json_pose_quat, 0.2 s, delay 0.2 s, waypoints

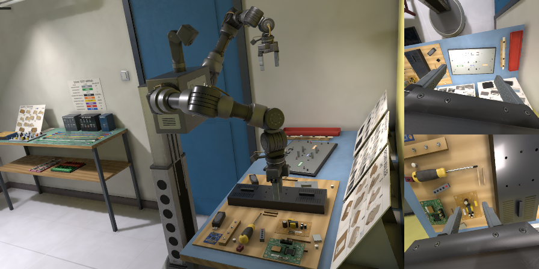R 583 -383 132, 0 0 -100, 1 100 0, 48. L 429 293 510, 0 0 -100, 44 90 0, 110. Base. Camera 851 -1461 738, -43 85 -30, 90 40 -15
{"right": {"position": [0.583, -0.383, 0.132], "rotation": [0.002, -0.006, -1.000, -0.001], "gripper": 0.048}, "left": {"position": [0.429, 0.293, 0.510], "rotation": [0.000, -0.225, -0.974, 0.000], "gripper": 0.110}, "base": [0.000, 0.000, 0.000]}

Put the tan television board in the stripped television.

{"right": {"position": [0.581, -0.385, 0.132], "rotation": [0.000, -0.010, -1.000, -0.001]}, "left": {"position": [0.429, 0.290, 0.510], "rotation": [0.001, -0.225, -0.974, -0.001]}, "base": [0.000, 0.000, 0.043]}
